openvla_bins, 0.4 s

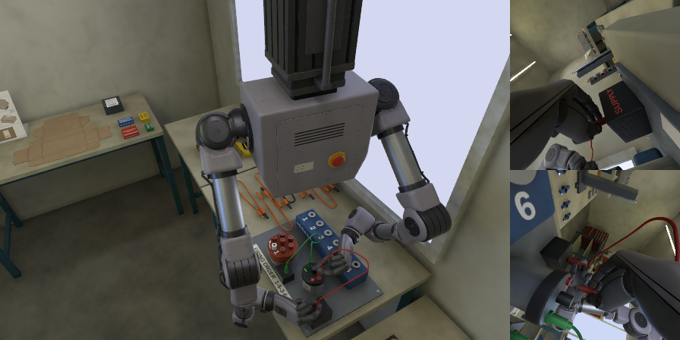R 220 330 1156, -90 43 8, 22 61 -76, 5, tips 15 36 124, 21 58 126, 5 54 125, -12 43 56, -28 40 51. L 199 444 1133, 94 -20 28, -35 -50 80, 4, tips 12 -37 123, 21 -56 125, 5 -58 125, -12 -43 56, -28 -40 51. Base. Camera 1983, -6 -77 -64

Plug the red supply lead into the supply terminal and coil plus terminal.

128 128 128 128 128 128 0 128 128 128 128 128 128 128 128 128 128 128 128 128 128 128 128 129 129 128 128 128 0 128 128 128 128 128 128 128 128 128 128 128 128 128 128 128 128 128 128
